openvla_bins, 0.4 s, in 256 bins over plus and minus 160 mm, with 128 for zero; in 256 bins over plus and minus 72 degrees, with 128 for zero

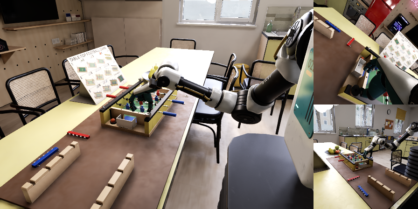R -67 23 887, -5 89 46, -92 -22 33, 52, tips 11 15 124, 24 82 125, 6 82 125, -10 40 66, -21 39 59. Base. Camera 1286, 0 -90 -45

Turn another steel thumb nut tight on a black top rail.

134 134 115 128 128 128 154 131 126 129 128 128 128 128 128 128 128 128 128 128 128 128 128 128 128
